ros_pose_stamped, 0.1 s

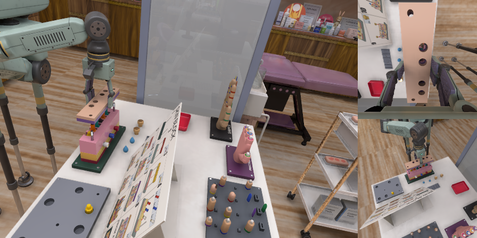R 619 -153 201, 0 0 -100, -100 -9 0, 55. Camera 986 -801 622, -12 84 -53, 96 23 14
pose: {position: {x: 0.6192, y: -0.1528, z: 0.2013}, orientation: {x: -0.739, y: 0.674, z: 0.001, w: 0.001}}
gripper: {position: 0.0555}

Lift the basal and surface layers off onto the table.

pose: {position: {x: 0.6270, y: -0.1636, z: 0.2307}, orientation: {x: -0.739, y: 0.674, z: 0.001, w: 0.000}}
gripper: {position: 0.0472}
